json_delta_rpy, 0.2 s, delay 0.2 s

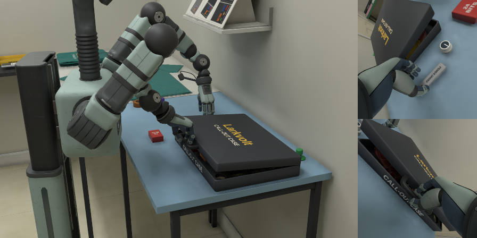R 339 11 882, 9 2 -100, 96 26 9, 1, tips 13 30 105, 18 44 105, 3 44 105, -11 43 103. L 437 334 860, -8 27 -96, -26 92 28, 38, tips 12 -15 104, 18 -68 106, 3 -64 106, -11 -63 102. Base. Camera 257 -1296 1484, 5 93 -37, 100 -6 -2

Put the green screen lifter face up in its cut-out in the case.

{"right": {"grip": 0.00}, "left": {"position": {"x": 0.5, "y": -21.8, "z": 17.5}, "rotation": {"roll": -4.1, "pitch": -1.9, "yaw": 5.1}, "grip": 0.43}}
